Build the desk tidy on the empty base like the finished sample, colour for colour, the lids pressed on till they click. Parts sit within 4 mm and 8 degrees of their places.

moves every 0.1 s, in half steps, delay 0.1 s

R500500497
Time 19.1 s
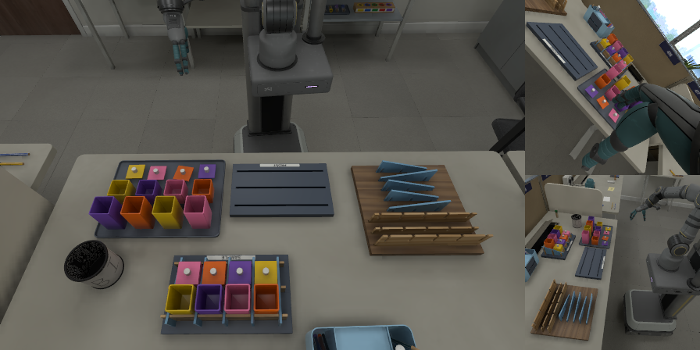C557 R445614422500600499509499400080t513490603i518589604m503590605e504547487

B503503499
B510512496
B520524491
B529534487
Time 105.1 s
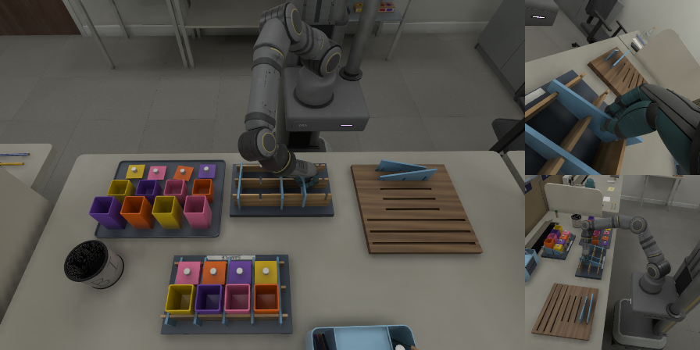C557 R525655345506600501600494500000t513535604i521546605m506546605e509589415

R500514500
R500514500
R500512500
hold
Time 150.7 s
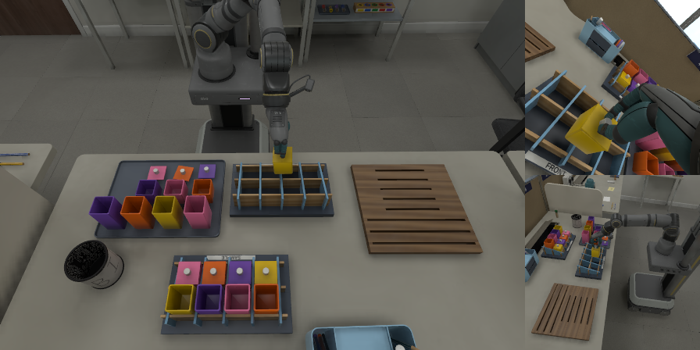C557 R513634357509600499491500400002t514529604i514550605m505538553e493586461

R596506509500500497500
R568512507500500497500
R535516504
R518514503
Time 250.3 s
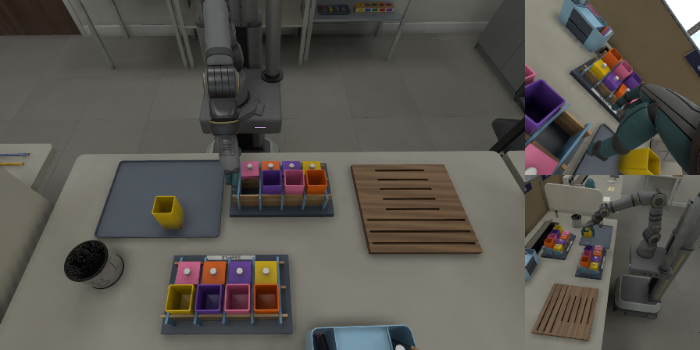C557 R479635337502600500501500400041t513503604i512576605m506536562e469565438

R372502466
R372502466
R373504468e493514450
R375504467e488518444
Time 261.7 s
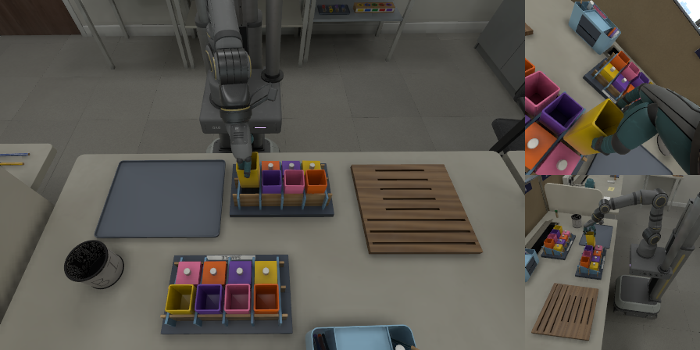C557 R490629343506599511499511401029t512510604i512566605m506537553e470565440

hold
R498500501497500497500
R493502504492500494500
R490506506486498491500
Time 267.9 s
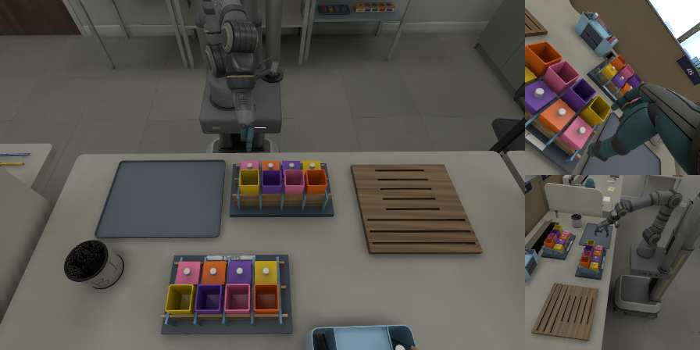C557 R490625366501600499501499400041t513503604i513576605m506536562e459567467

R498504528
R499510514
R500508506
hold
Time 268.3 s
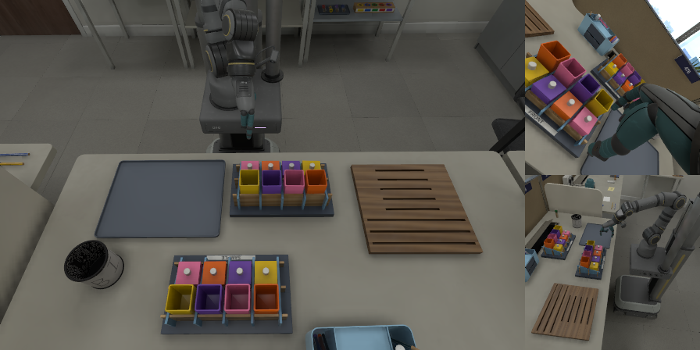C557 R490626371500600499501499400041t513503604i513576605m506536562e458569470

hold
hold
hold
hold
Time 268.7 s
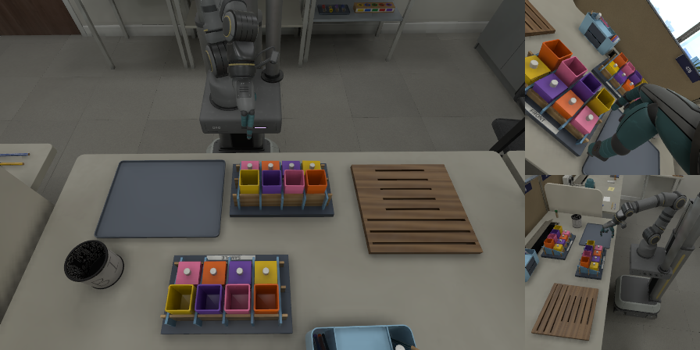C557 R490626372500600499501499400041t513503604i513576605m506536562e458569470

hold
hold
hold
hold
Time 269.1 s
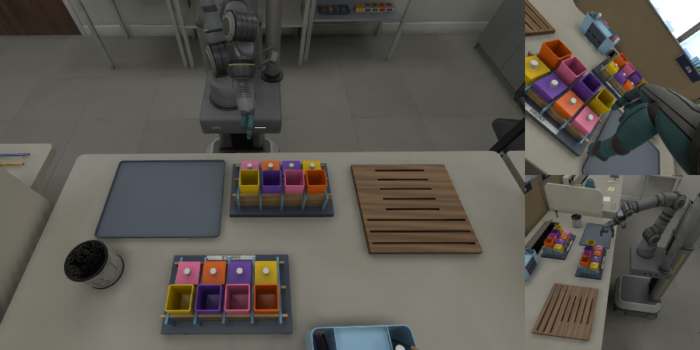C557 R490626372500600499501499400041t513503604i513576605m506536562e458569470

done
